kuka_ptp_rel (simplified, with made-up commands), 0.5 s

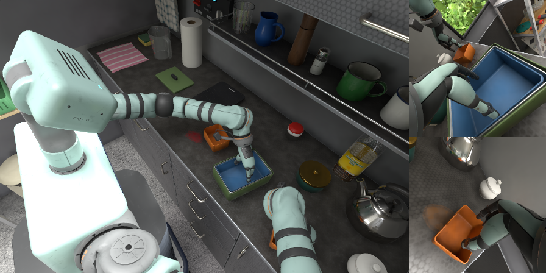R joints 82 84 -81 119 -151 104 -99, 475 -353 76, -5 7 -100, 56 -82 -9, 36, tips 13 6 105, 13 73 105, 5 37 63. L joints 72 17 -48 75 107 -86 -12, 491 -98 55, -1 -3 -100, 11 99 -3, 54, tips 15 8 104, 16 -80 106, 5 -37 63. Torso joints 229. Camera 142 -368 768, 35 52 -78, 85 -53 2

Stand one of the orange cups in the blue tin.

R: PTP_REL {A1 0.04, A2 0.01, A3 -0.01, A4 0.09, A5 -0.04, A6 0.08, A7 0.04}
R: GRIP(35.9)
L: PTP_REL {A1 2.33, A2 2.27, A3 0.66, A4 2.37, A5 3.15, A6 -2.44, A7 3.13}
L: GRIP(37.5)
L: SET_thumb({thumb_x 0.2, thumb_y -6.9, thumb_z 0.2})
L: SET_index({index_x 0.5, index_y 5.0, index_z -0.4})
